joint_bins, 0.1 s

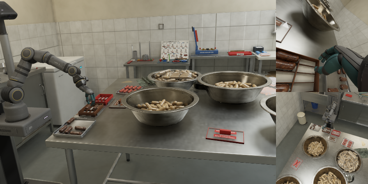R joints -71 31 -65 104 7 33 39, 532 88 941, 0 0 -100, 89 -45 0, 24, tips 13 21 105, 18 58 105, 3 58 105. Torso joints 493. Base. Camera 1177 -1162 1433, -25 92 -30, 97 25 -6

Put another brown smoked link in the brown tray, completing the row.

136 137 125 121 132 139 141 78 128 128 128 128 128 128 128 128 128 128 128 128 128
